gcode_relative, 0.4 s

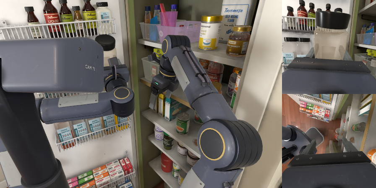R 414 -149 1311, 18 21 -96, 82 -57 3, 90. L 420 60 1469, 81 49 31, 53 -85 -5, 70. Camera -168 -178 1648, 87 16 -47, 15 -99 -4

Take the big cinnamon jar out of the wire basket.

T1 G91 G1 X-19.3 Y-8.1 Z-8.5 A2.4 B1.0 C-6.0 S90.0
T2 G91 G1 X-22.1 Y-22.1 Z-82.8 A4.0 B8.6 C-6.3 S59.7
